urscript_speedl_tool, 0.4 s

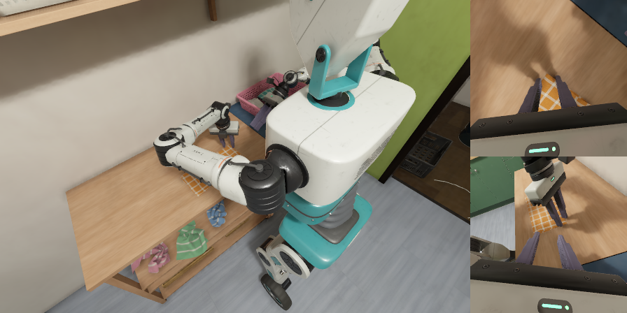R 36 661 767, -65 62 -44, -29 33 90, 45. L -101 752 743, 3 98 21, 99 0 -13, 35. Base. Camera 773, -7 75 66, 100 9 0

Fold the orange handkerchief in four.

speedl(in_tool([0.000, 0.000, 0.000, 0.00, 0.00, 0.00]), a=5) # right
rq_move(166) # right
speedl(in_tool([-0.002, -0.001, 0.014, 0.00, 0.00, 0.00]), a=5) # left
rq_move(198) # left
set_base([0.000, 0.000, 0.000])
